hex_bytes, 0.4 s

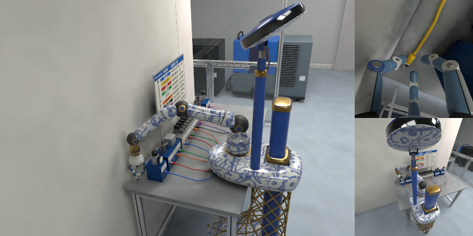R -309 1073 1400, 0 100 0, 95 0 -32, 33, tips 0 -25 147, 21 12 147, -21 12 147. Base. Camera 1928, -3 45 89, 100 7 0

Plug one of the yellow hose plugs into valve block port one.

80480E8937EE80A7FFC48800800800800800800800800800800800800
